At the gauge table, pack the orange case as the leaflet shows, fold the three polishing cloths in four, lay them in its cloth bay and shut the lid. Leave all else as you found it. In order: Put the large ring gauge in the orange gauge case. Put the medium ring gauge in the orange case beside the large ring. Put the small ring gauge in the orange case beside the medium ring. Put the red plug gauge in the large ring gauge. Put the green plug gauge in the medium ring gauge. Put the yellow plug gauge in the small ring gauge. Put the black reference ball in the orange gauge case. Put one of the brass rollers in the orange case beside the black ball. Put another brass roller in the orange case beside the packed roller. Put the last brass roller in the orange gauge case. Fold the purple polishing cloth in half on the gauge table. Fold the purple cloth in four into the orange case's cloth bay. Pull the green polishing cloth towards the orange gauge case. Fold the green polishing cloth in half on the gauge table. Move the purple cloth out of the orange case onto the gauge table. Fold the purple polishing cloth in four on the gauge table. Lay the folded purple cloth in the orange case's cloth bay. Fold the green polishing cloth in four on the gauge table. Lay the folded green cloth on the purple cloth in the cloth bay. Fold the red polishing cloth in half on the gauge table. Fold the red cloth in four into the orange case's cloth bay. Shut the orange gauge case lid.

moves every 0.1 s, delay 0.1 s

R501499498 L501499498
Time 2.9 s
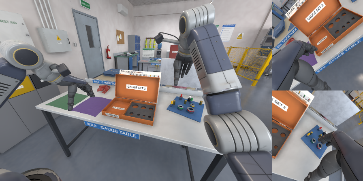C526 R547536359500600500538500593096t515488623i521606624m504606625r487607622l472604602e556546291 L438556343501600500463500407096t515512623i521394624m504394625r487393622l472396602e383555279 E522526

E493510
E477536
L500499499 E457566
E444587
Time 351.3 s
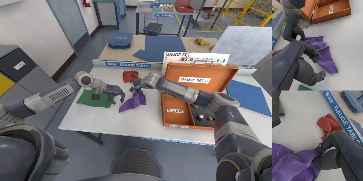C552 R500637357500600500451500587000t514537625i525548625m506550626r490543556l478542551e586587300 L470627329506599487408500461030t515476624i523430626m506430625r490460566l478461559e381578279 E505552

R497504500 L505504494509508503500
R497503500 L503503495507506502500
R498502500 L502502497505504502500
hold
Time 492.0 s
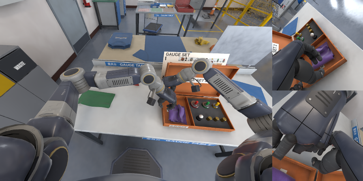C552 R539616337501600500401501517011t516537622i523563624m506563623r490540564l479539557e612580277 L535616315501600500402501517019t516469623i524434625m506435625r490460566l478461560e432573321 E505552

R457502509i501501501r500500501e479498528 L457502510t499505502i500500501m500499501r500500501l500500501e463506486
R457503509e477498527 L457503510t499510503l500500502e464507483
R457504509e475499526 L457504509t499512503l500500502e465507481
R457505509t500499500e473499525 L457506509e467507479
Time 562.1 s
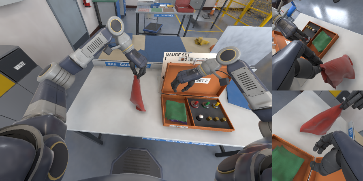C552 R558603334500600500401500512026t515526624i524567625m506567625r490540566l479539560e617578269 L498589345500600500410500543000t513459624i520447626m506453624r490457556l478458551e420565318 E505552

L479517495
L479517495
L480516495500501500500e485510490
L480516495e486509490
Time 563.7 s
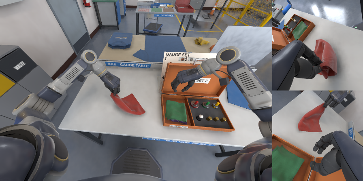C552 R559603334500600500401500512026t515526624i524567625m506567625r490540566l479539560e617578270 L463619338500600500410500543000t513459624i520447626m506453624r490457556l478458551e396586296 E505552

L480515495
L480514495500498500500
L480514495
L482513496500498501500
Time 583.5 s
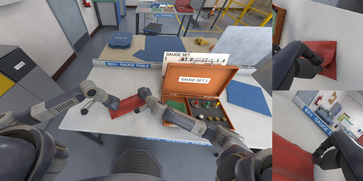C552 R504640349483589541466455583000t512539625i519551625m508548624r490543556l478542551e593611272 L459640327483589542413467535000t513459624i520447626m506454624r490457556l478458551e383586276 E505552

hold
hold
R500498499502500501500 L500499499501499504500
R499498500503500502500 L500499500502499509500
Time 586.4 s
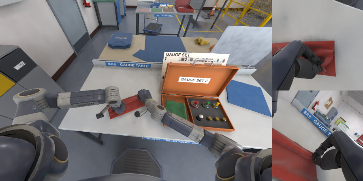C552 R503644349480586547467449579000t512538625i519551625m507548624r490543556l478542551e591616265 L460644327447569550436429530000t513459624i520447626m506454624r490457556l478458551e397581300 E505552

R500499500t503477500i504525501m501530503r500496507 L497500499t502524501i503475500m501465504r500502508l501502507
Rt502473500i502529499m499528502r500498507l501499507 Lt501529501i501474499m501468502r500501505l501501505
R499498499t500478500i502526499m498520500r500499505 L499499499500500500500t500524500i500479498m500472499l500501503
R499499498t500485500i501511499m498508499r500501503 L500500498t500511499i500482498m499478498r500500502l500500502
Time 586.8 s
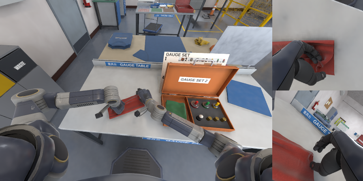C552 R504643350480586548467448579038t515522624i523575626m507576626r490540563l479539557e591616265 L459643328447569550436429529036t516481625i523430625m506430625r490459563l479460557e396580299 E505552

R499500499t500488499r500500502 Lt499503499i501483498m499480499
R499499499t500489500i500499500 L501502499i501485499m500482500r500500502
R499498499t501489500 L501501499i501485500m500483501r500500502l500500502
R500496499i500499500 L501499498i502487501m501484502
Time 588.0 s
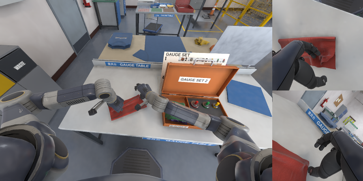C552 R503633350484592536456461581053t515512625i524580626m506581625r490540566l479540559e596603279 L460633325459578547425442532056t514487624i524416626m507415626r490459566l478461560e391578294 E505552

R497486502491490492500 L505487495497500486500m500503499
R497488502493490493500 L505489495497500487500
R497491501495489495500 L505491495497499489500
R497494501496488496500 L506493496497498491500
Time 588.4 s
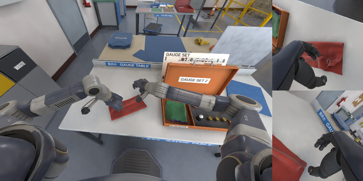C552 R502628351491597523440477576052t515513625i524580626m506581625r490540566l479540559e597583293 L463629323476587543415460534052t515487624i524419626m506419625r490459566l478461560e385581284 E505552

R496495501497488496500 L508494496496496492500
R495495502497488496500 L508494496494494492500
R494495502497487496500 L508494496493493492500
R493495501497486497500e492475510 L508495495493491492500
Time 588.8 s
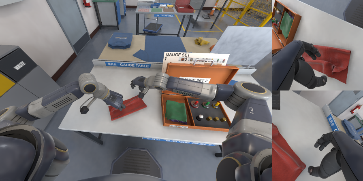C552 R500626352494598516425485564052t515513625i524580626m506581625r490540566l479540559e596570299 L467626322485593534408474530052t515487624i524419626m506419625r490459566l478461560e385585281 E505552

R493495501497485497500 L508495495492490493500
R493495502497485497500 L509495496492489493500
R492496502496484497500 L510495496492489494500
R491496502496484497500 L510495496492488494500
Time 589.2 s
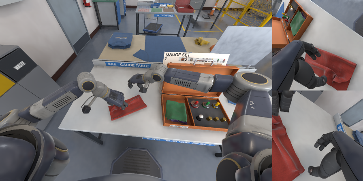C552 R496624353496599510412492546052t515513625i524580626m506581625r490540566l479540559e592562303 L471624320492597521402488517052t515487624i524419626m506419625r490459566l478461560e386588279 E505552

R490497501497485498500 L509496496492488495500e502503501
R491497501497485498500 L509497496492489495500
R491497501497485498500 L509497497493489496500
R490498501497485498500e479504509 L509497497494489497500
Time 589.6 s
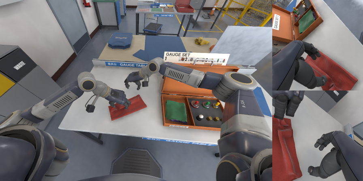C552 R492622354498600504403497525052t515513625i524580626m506581625r490540566l479540559e586565306 L475622318497600507400497501052t515487624i524419626m506419625r490459566l478461560e387590279 E505552

R491499501498486498500 L509498497495491497500
R491498501498487499500 L509498497496492498500
R490498500498488499500 L508498498497492499500
R490498500498488499500 L508498498498493499500
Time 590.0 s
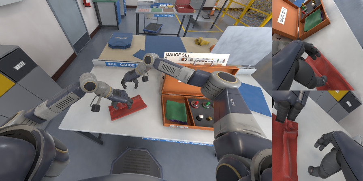C552 R488622355500600500400500504052t515513625i524580626m506581625r490540566l479540559e577568310 L479622317500600500401500486052t515487624i524419626m506419625r490459566l478461560e388592280 E505552

R489498498499488499500 L508499498498493499500
R488498497500488500500 L508499498499493500500
R488499496500489500500 L508499499500493500500
R488499494500489500500 L508498499500493500500
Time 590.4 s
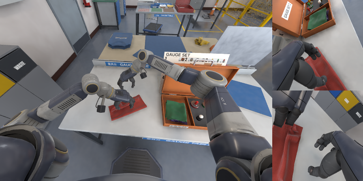C552 R482621354501600499401500485052t515513625i524580626m506581625r490540566l479540559e567568312 L482622316501600497403500476052t515487624i524419626m506419625r490459566l478461560e390593281 E505552

R487499493501489500500 L507499499501493500500
R486499493501489501500e481497503 L507499499501494500500
R486499493501490501500 L508499499501494501500e503498508
R487498494501491501500 L507499500502494501500e503496508
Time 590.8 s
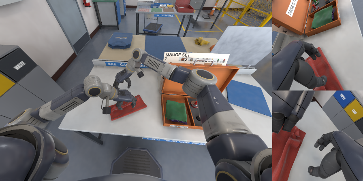C552 R476621352500600499405500469052t515513625i524580626m506581625r490540566l479540559e559568313 L485621316501600498406500466052t515487624i524419626m506419625r490459566l478461560e391594283 E505552

R493499495501494501500
L502500499
R501499499
R501499499
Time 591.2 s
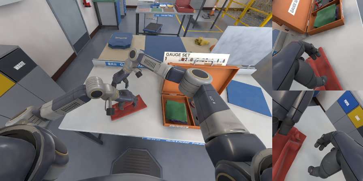C552 R473621350499600500408500462052t515513625i524580626m506581625r490540566l479540559e555568314 L487621317500600499408500462052t515487624i524419626m506419625r490459566l478461560e392593285 E505552

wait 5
Lt505498501i500497500m500499500
Lt531482499i501481498m500488502r500501507l501500501
Lt551459486i502459489m499462499r499493532l500500516
Lt550438468i502451481m499442488r494453553l493478540
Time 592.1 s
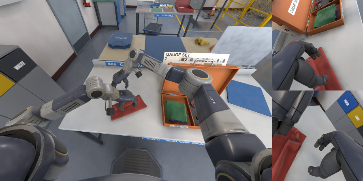C552 R473621350499600500408500462052t515513625i524580626m506581625r490540566l479540559e555568314 L487621317500600500407500462053t532479625i524409625m507413626r490460570l479461560e392593285 E505552

Lt521430455i502458475m498442476r493408534l483437537
Lt489443461i501477483r494407504l478419509
Lt485469478i501489490m499485487l486438488
Lt492492495i499500500m499498498l495474485
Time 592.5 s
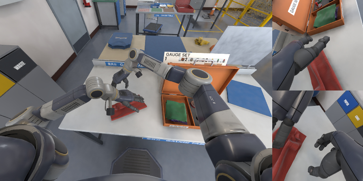C552 R473621350499600500407500462052t515513625i524580626m506581625r490540566l479540559e555568314 L487621317500600500407500462033t564403579i526360601m505350605r483370610l460394598e392593285 E505552

Lt499507506i493522518m499522516r500505503l501495497
Lt494522513i490555529m499570520r502543517l502518512
Lt482534512i492580522m501600488r505587499l511561511
Lt469543501i497571508m502583458r507587463l517578481
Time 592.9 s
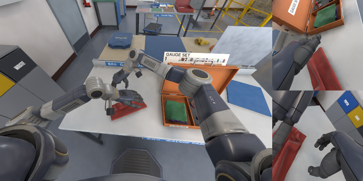C552 R473621350499600500407500462052t515513625i524580626m506581625r490540566l479540559e555568314 L487621317500600500407500462015t558406584i520379617m504374621r483373611l460383592e392593285 E505552

Lt471537493m502541454r506555451l515559460
Lt480525494i501517497r503517465l509523461
Lt489513497m501501494l504503482
Lt497503498m500500495r500501494
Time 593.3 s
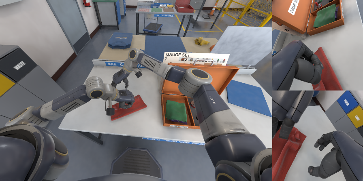C552 R473621350499600500407500462052t515513625i524580626m506581625r490540566l479540559e555568314 L487621317500600500407500462000t526451583i517449625m506456579r490460573l477461565e392593285 E505552

R501501498 L494501498501499497500t497502498i500502499m500500496r500499495l501500498
R502503497 L482503498504499491500r500499496
R503504495 L475504497506500487500
R503504494500499499500 L474504498506500486500i500502500
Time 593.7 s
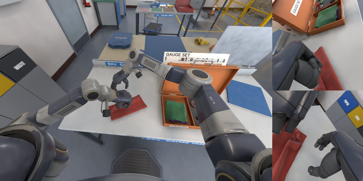C552 R473622350499600500408500462052t515513625i524580626m506581625r490540566l479540559e555568313 L483622317507600502408507461000t521455581i517452624m506456575r490460567l478461560e388596275 E505552

R504505495 L476505500505500487500
R504507495499500500500 L478506501505500489500
R504508495 L481507502505500490500i500499500
R504508494 L483507502504500492500
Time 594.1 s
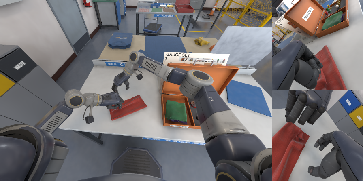C552 R475625348500600499408500461052t515513625i524580626m506581625r490540566l479540559e557571313 L472625317528595512412531463000t521456581i517454624m506456574r490460566l478461560e389604243 E505552

R504508494 L485507502503500493500
R505509493 L487508503502500494500i500501500
R505511492 L489509507502500495500
R505512491 L491510510502500495500
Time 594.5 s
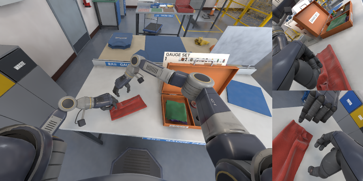C552 R476629346500600499408500461052t515513625i524580626m506581625r490540566l479540559e560573313 L466627319538591516416541464000t521456581i517452624m506456574r490460566l478461560e392607236 E505552

R505513491 L493511512502500496500i500499500
R504513491 L494511512502500497500
R504512492e505504498 L495510511502500497500e503505507
R504512493 L496509509501500498500
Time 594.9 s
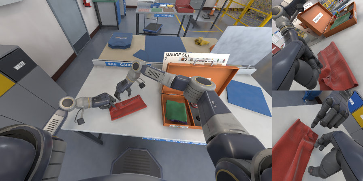C552 R478634342500600499408500461052t515513625i524580626m506581625r490540566l479540559e563576311 L463632325544588518419548466000t521456581i518454624m506456574r490460566l478461560e396611236 E505552

R503511494 L498508507i500498501
R503510496 L499507505
R502509497 L499506504
R502509496 L499506503
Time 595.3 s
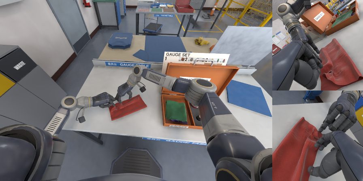C552 R479640340500600499408500461052t515513625i524580626m506581625r490540566l479540559e564578311 L461636328546587519420550466000t521456581i518453624m506456574r490460566l478461560e396612239 E505552

R502508497 L500506502
R501507498 L500505501
R501506498 L501503500
L501501500
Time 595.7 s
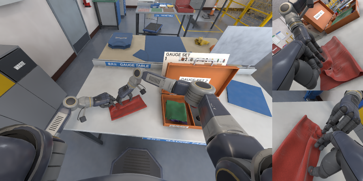C552 R479644339500600499408500461052t515513625i524580626m506581625r490540566l479540559e564581310 L461639330546587519420549466000t521456581i518452625m506456574r490460566l478461560e397613240 E505552

hold
hold
hold
R501500499 L499499496
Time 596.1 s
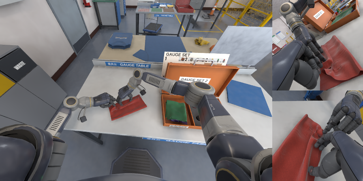C552 R479644339500600499408500461052t515513625i524580626m506581625r490540566l479540559e564581310 L461639330546587519420549466000t521456581i518452625m506456574r490460566l478461560e397613240 E505552

R501501499 L497500492
R500502499 L495501491
L495502491
R501501499 L497504493
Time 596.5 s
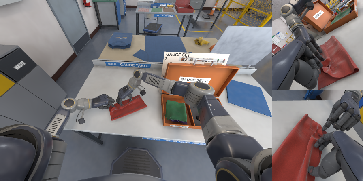C552 R479645339500600499408500461052t515513625i524580626m506581625r490540566l479540559e564582310 L459640327546587519420550466000t521456581i518452625m506456574r490460566l478461560e398613237 E505552

L500506496
L501508498
L500509499
L500507499
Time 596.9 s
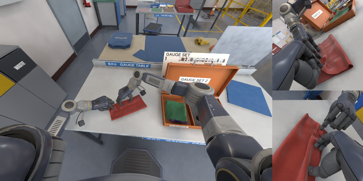C552 R479646339500600499408500461052t515513625i524580626m506581625r490540566l479540559e564582310 L459643326546587519420550466000t521456581i518452625m506456574r490460566l478461560e399613235 E505552

L501505499
hold
hold
hold
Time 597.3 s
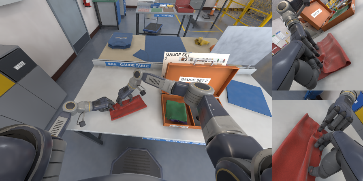C552 R479646339500600499408500461052t515513625i524580626m506581625r490540566l479540559e564582310 L459645326546587519420549466000t521456581i518452625m506456574r490460566l478461560e400614235 E505552

R501500499
R500501499
R500501499
R501501499
hold
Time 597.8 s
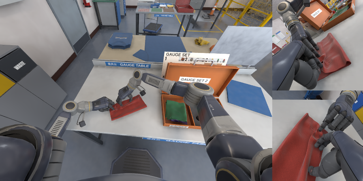C552 R479646339500600499408500461052t515513625i524580626m506580625r490540566l479540559e564582310 L459645326546587519420549466000t521456581i518452625m506456574r490460566l478461560e400614235 E505552

R501501499
Rm501500500
hold
R501501499
R501502499
Rt500500499
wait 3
L500500499
Rm499500501
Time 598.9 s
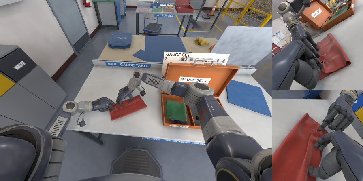C552 R479646340500600499408499461052t515513624i524580626m507580625r490540566l479540559e564582310 L459645326546587519420549466000t521456581i518452625m506456574r490460566l478461560e400614235 E505552

Rt500501501 L501501499
hold
Ri499500499 L501501500
hold
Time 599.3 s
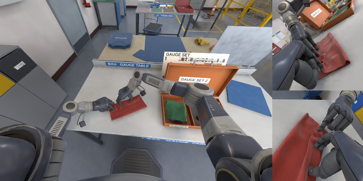C552 R479646340500600499408499461052t515513625i524580626m506580625r490540566l479540559e564582310 L458646326546587519420549466000t521456581i518452625m506456574r490460566l478461560e400614235 E505552

hold
Ri500500501 L501500499
hold
Rm500501500
Rt500501499
hold
Ri501500499
L501500499
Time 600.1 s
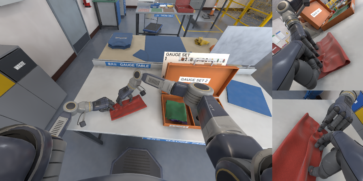C552 R479646340500600499408500461051t515514624i523580626m506580625r490540566l479540559e564582310 L459646326546587519420549466000t521456581i518452625m506456574r490460566l478461560e400615235 E505552

L501502499
Rt500499501 L501503500
L501502500
L500501500
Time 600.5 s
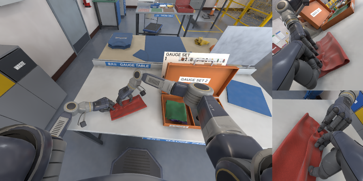C552 R479646340500600499408499461052t515514624i524580625m506580625r490540566l479540559e564582310 L459647326546587519420550466000t521456581i518452625m506456574r490460566l478461560e401615235 E505552

Rm501501501 L500502499i499500500
hold
hold
Rm500501501 L500501500
Rt499499500 L498501500
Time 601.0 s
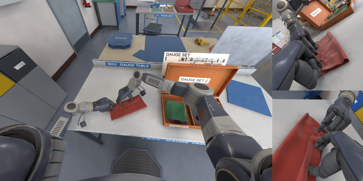C552 R479646340500600500408500462052t515514625i524580625m507580625r490540566l479540559e564582310 L459647326546587519420550466000t521456581i517452625m506456574r490460566l478461560e401615235 E505552

L497501500
L497501499
L496501499
Rt500499499 L496501500
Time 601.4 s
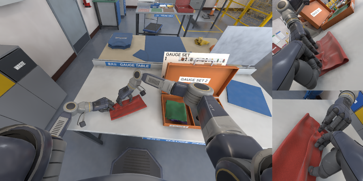C552 R479646340500600499408499462052t515513625i524580625m507580626r490540566l479540559e564582310 L458647327546587519420550466000t521456581i517451625m506456574r490460566l478461560e401615235 E505552

L496501500
L496501500i500502499
Rt500501500 L496502500
Rm500501500 L496502499i500503499
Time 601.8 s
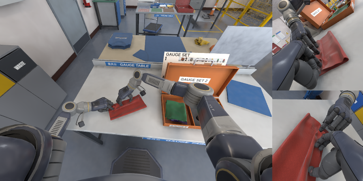C552 R479646340500600499408499461053t515513624i524580625m507580626r490540566l479540559e564582310 L456647327546587519420550466000t521456581i517450625m506456574r490460566l478461560e400615235 E505552

L496501499i500504499
L495501500
L496502500i501506498
Rt500499501 L496502499i501506498
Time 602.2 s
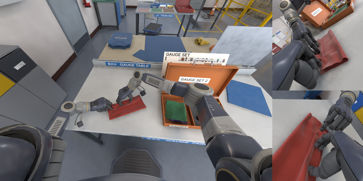C552 R479646340500600499408499461051t515514624i524580625m506581625r490540566l479540559e564583310 L454647327546587519420550466000t521456581i517450625m506456574r490460566l478461560e400615235 E505552

Rm499501501 L495502499
L495502500i501506498
Rt500498500 Li501506498
Li501506498
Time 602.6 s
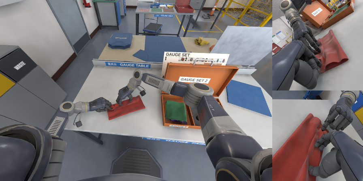C552 R479646340500600499408499461051t515515625i524580625m506581625r490540566l479540559e564582310 L453647327546587519420550466000t521456581i517451625m506456574r490460566l478461560e400614235 E505552

Rt500497500 L498502499i501507498
Rm500501500
Rm501500500
hold
L499500499i501507497
Rt500497499 L499497499i501508497
L499493499
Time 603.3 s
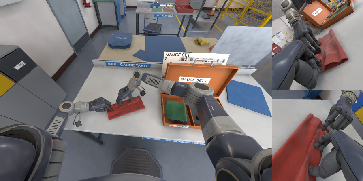C552 R479646340500600499408499461051t515514625i524580625m506581625r490540566l479540559e564582310 L452647327546587519420550466000t521456581i517452624m506456574r490460566l478461560e400614235 E505552

L499490499
Rt500498500 L499488498i500499500
L499488498i499497501
Rt500500501 L499488498
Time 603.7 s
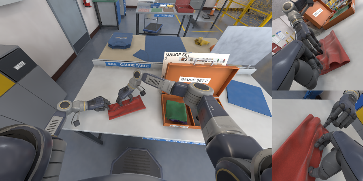C552 R479646340500600499408499461054t515512624i524580625m507581625r490540566l479540559e564582309 L452644326546587519420549466000t521456581i518458622m506456574r490460566l478461560e399613235 E505552

L498488498i499495502
L498488498i500498501
Rt500501500 L499490498i500498501
L499492499
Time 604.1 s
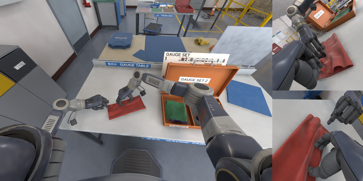C552 R479646340500600499408499461054t515512625i524580625m507581625r490540566l479540559e564582310 L451638326546587519420549466000t521456581i517453624m506456574r490460566l478461560e398612235 E505552

Rt500501500m499500501 L499494499
R501503498t500501500
R501502498
R502502499
